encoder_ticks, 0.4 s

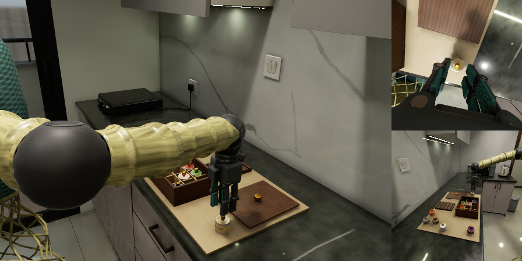R joints 105 54 66 102 96 76 -151, 750 -320 109, 1 0 -100, 27 -96 0, 36. Torso joints 717. Base. Camera 458 -1013 656, 26 88 -39, 96 -27 3
3237,2668,2795,3211,3135,2910,335,36,717,0,0,2048

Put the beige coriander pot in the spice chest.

3235,2668,2792,3210,3129,2906,335,36,717,0,0,2048
